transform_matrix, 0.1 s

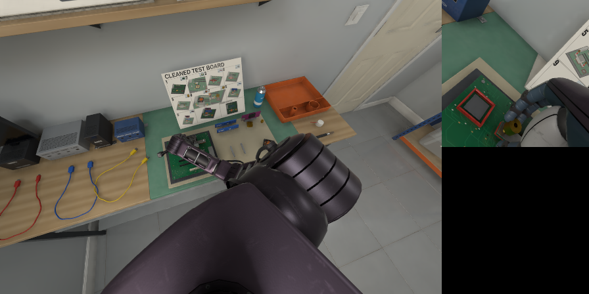R 508 -127 61, 1 0 -100, 91 -41 0, 25, tips 14 24 104, 21 57 105, 6 65 107, -8 34 55, -18 33 50. Base. Head -42 62. Camera 101 -43 728, 35 -32 -88, -67 -74 0
matrix: 0.408 0.913 0.007 0.508 0.913 -0.408 0.004 -0.127 0.007 0.004 -1.000 0.061; gripper: 0.025; thumb: 0.014 0.024 0.104; index: 0.021 0.057 0.105; middle: 0.006 0.065 0.107; ring: -0.008 0.034 0.055; little: -0.018 0.033 0.050
base: 0.000 0.000 0.000
head: -0.732 1.077

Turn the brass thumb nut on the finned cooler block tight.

matrix: 0.414 0.910 -0.001 0.511 0.910 -0.414 0.001 -0.147 0.001 -0.002 -1.000 0.059; gripper: 0.019; thumb: 0.013 0.024 0.105; index: 0.020 0.055 0.105; middle: 0.005 0.052 0.104; little: -0.017 0.033 0.050
base: 0.000 0.000 -0.001
